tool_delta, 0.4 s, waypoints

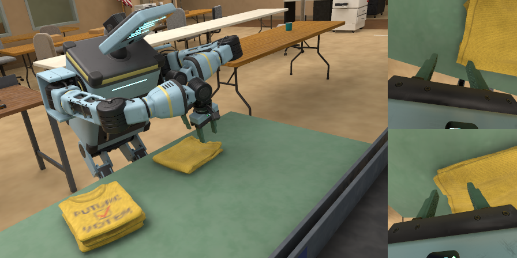R -1 557 1177, 7 97 23, -72 21 -66, 60. L -56 555 1316, 25 96 12, -70 26 -66, 61. Base. Camera 1453, -4 41 91, 99 10 0

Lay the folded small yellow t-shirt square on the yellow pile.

R505611456485499501500 L501640445483500499500
